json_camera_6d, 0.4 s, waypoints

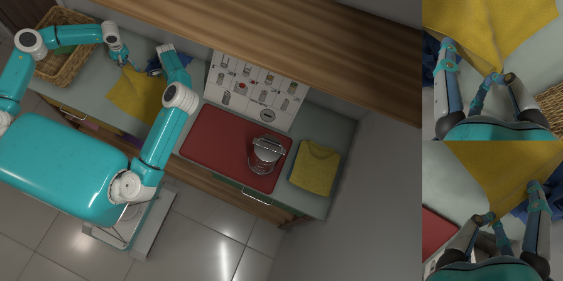R -170 -267 1420, 1 34 94, 41 -86 30, 0, tips 0 -3 124, 75 0 122, 0 4 127, -76 0 122. L -402 -357 1458, 0 35 94, -48 82 -31, 0, tips 0 2 122, 79 0 121, 0 -6 123, -75 0 122. Base. Camera 1330, 0 -34 -94
{"right": {"position": [-0.170, -0.267, 1.420], "rotation": [-0.912, -0.384, 0.147, 0.411, -0.860, 0.304], "gripper": 0.000, "thumb": [0.000, -0.003, 0.124], "index": [0.075, 0.000, 0.122], "middle": [0.000, 0.004, 0.127], "ring": [-0.076, 0.000, 0.122]}, "left": {"position": [-0.402, -0.357, 1.458], "rotation": [0.876, 0.453, -0.166, -0.482, 0.821, -0.306], "gripper": 0.000, "thumb": [0.000, 0.002, 0.122], "index": [0.079, 0.000, 0.121], "middle": [0.000, -0.006, 0.123], "ring": [-0.075, 0.000, 0.122]}, "base": [0.000, 0.000, 0.000]}

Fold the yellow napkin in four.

{"right": {"position": [-0.167, -0.270, 1.428], "rotation": [-0.910, -0.389, 0.145, 0.415, -0.856, 0.309], "gripper": 0.000, "thumb": [0.000, 0.026, 0.100], "index": [0.075, 0.000, 0.122], "middle": [0.000, -0.041, 0.086], "ring": [-0.075, 0.000, 0.122]}, "left": {"position": [-0.399, -0.361, 1.466], "rotation": [0.881, 0.445, -0.162, -0.474, 0.827, -0.302], "gripper": 0.000, "thumb": [0.000, -0.022, 0.101], "index": [0.080, 0.000, 0.120], "middle": [0.000, 0.030, 0.089], "ring": [-0.076, 0.000, 0.122]}, "base": [0.000, 0.000, 0.001]}
